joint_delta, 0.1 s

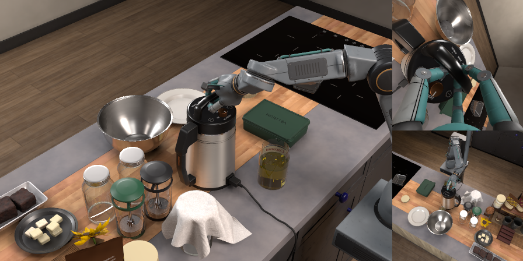R joints -39 20 83 -59 59 107, 615 282 309, 72 -9 -69, 27 -87 40, 17, tips 0 -19 147, 11 6 148, -17 10 147. Torso joints 593. Camera -213 1278 1235, 52 -58 -63, -74 -67 1

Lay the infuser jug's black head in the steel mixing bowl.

R499499495500508492485t500503499i487493493m504500499
